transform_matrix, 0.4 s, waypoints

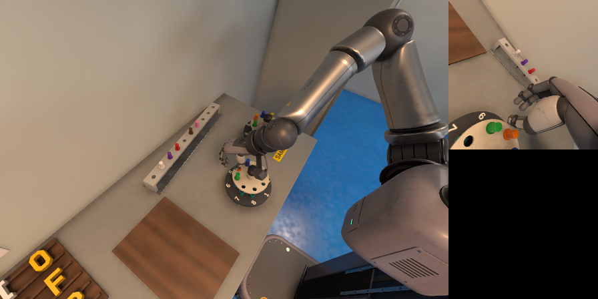R 440 20 137, -3 0 -100, 100 9 -3, 16, tips 12 25 105, 20 54 105, 5 54 105, -8 35 51. Base. Camera 304 323 630, 30 -54 -79, -82 -57 8
matrix: -0.090 0.995 -0.030 0.440 0.996 0.090 0.000 0.020 0.002 -0.030 -1.000 0.137; gripper: 0.016; thumb: 0.012 0.025 0.105; index: 0.020 0.054 0.105; middle: 0.005 0.054 0.105; ring: -0.008 0.035 0.051
base: 0.000 0.000 0.000

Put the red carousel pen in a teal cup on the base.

matrix: -0.533 0.846 -0.014 0.612 0.846 0.534 0.002 0.026 0.009 -0.011 -1.000 0.125; gripper: 0.017; ring: -0.008 0.034 0.055
